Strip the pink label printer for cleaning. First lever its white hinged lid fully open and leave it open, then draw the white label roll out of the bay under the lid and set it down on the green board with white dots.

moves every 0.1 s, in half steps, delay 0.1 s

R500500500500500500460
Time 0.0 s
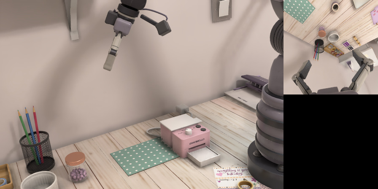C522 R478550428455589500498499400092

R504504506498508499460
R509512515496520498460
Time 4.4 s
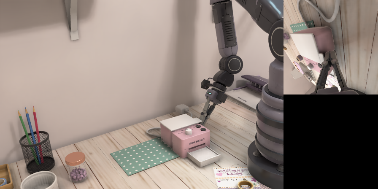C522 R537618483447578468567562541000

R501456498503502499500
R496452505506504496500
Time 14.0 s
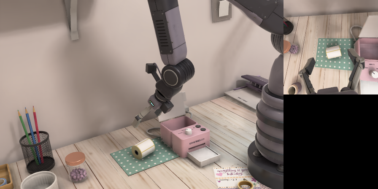C522 R496598458458578546574500567076

hold
R500500500
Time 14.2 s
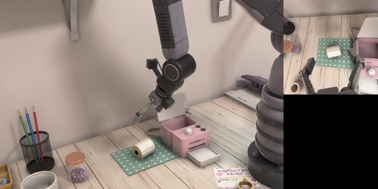C522 R496597458458578546574500567076

hold
hold
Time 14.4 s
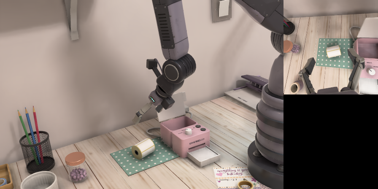C522 R496597458458578546574500567076

hold
hold
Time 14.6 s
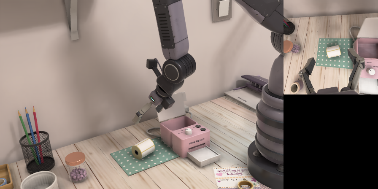C522 R496597458458578546574500567076

hold
hold
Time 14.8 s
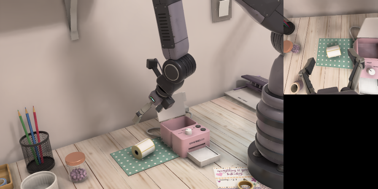C522 R496597458458578546574500567076

hold
hold
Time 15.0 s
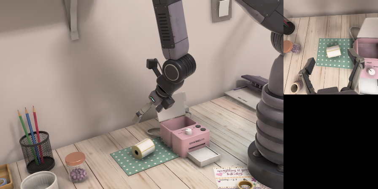C522 R496597458458578546574500567076

done
